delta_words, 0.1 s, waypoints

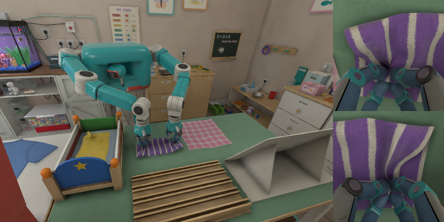R -103 531 586, 0 100 0, -86 0 51, 4, tips 0 -9 120, 9 0 124, 0 8 124, -9 0 123. L 49 530 620, 0 100 0, -52 -1 -85, 6, tips 0 11 122, 12 0 124, 0 -8 123, -10 0 123. Base. Camera 546, 1 50 87, 100 -3 0

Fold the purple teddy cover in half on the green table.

R left 2 down 1 away 6 close 4t500510494i475500482m500473481r523500484 L left 2 down 1 away 6 tipnear 1 tipright 1 close 6t500486492i473500482m500522484r524500483 B499500500
